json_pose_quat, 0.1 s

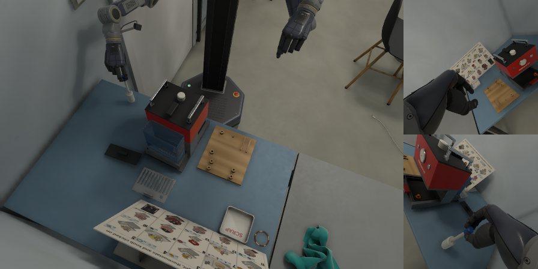R 508 -323 192, 15 5 -99, 93 33 16, 8, tips 15 36 124, 24 57 125, 5 61 125, -9 41 58, -21 40 52. L 458 271 418, 25 -9 -96, -91 33 -26, 6, tips 15 -32 124, 16 -62 126, 7 -44 74, -10 -40 66, -21 -39 59. Base. Camera 1184 125 1068, -48 -7 -88, -21 98 4
{"right": {"position": [0.508, -0.323, 0.192], "rotation": [0.046, 0.574, 0.815, 0.063], "gripper": 0.008, "thumb": [0.015, 0.036, 0.124], "index": [0.024, 0.057, 0.125], "middle": [0.005, 0.061, 0.125], "ring": [-0.009, 0.041, 0.058], "little": [-0.021, 0.040, 0.052]}, "left": {"position": [0.458, 0.271, 0.418], "rotation": [0.074, -0.569, 0.812, -0.111], "gripper": 0.006, "thumb": [0.015, -0.032, 0.124], "index": [0.016, -0.062, 0.126], "middle": [0.007, -0.044, 0.074], "ring": [-0.010, -0.040, 0.066], "little": [-0.021, -0.039, 0.059]}, "base": [0.000, 0.000, 0.000]}

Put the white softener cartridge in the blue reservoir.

{"right": {"position": [0.508, -0.323, 0.232], "gripper": 0.000, "thumb": [0.017, 0.054, 0.117], "index": [0.022, 0.047, 0.122], "middle": [0.006, 0.051, 0.121], "ring": [-0.010, 0.042, 0.057], "little": [-0.021, 0.041, 0.052]}}
